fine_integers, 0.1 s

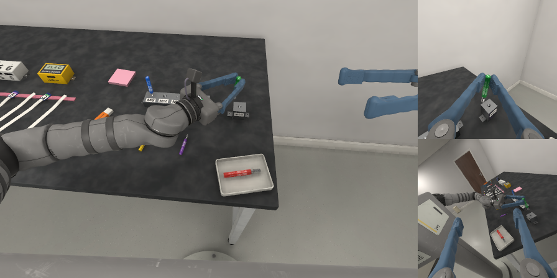R 387 -248 295, 9 98 -20, 92 -15 -35, 124. L 566 -58 151, 71 -70 -9, -71 -69 -14, 11. Camera 91 2 565, 56 2 -83, 3 -100 0
38745,-24772,29485,-15819,-9877,-9248,12400,56559,-5773,15055,18369,-9150,17802,1099

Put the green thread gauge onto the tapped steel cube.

38743,-24781,29484,-15815,-9869,-9256,12400,57053,-7328,14038,19745,-7249,16823,0
